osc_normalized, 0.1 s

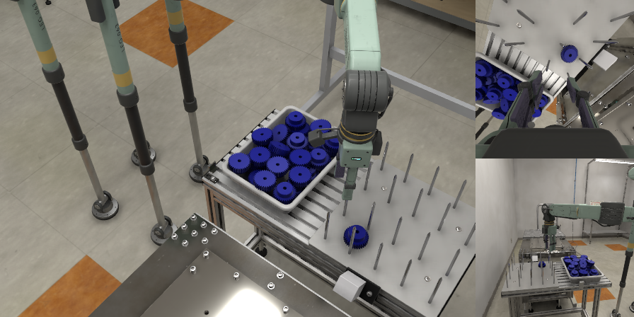R 725 -279 154, -2 0 -100, 33 -94 -1, 45. Base. Camera 834 -975 1016, -30 59 -75, 91 40 -4

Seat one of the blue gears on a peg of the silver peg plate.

[0.054, -0.038, -0.011, 0.014, -0.009, 0.051, 0.26, 0.000, 0.000, 0.000]
